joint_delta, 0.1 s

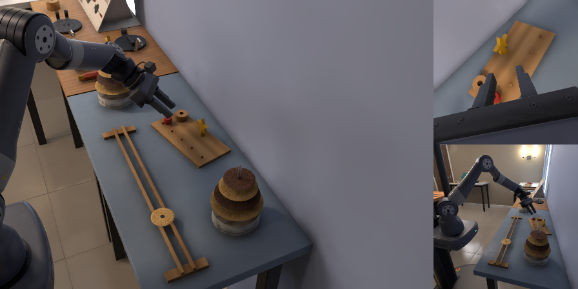R joints -44 52 68 -53 59 -76, 588 296 979, 61 -37 -70, -52 -85 0, 36. Torso joints 527. Base. Camera 240 -704 1745, 35 68 -65, 90 -43 3

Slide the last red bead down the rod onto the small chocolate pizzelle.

R475545447502498483500 B500500500
